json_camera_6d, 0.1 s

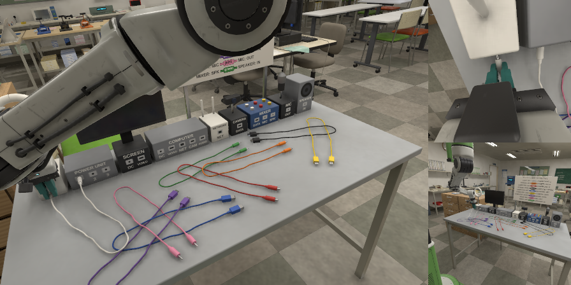R -493 150 813, -4 73 68, 88 -30 37, 12. Base. Camera 1371, -7 -85 -53
{"arm": {"position": [-0.493, 0.150, 0.813], "rotation": [-0.470, -0.615, 0.633, 0.882, -0.297, 0.367], "gripper": 0.012}, "base": [0.000, 0.000, 0.000]}

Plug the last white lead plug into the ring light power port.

{"arm": {"position": [-0.496, 0.149, 0.816], "rotation": [-0.471, -0.615, 0.633, 0.881, -0.297, 0.367], "gripper": 0.000}, "base": [0.000, 0.000, 0.000]}
